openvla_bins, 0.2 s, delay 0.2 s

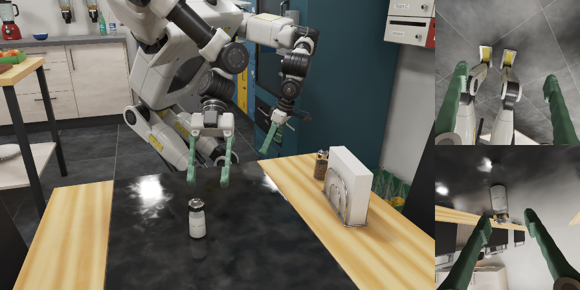R -21 75 737, -7 88 -46, 99 2 -12, 56. L 210 1 1314, -22 83 52, -52 35 -78, 124. Camera 1222, -3 -92 -40

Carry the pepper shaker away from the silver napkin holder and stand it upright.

140 125 132 147 148 131 115 128 128 128 128 128 128 255
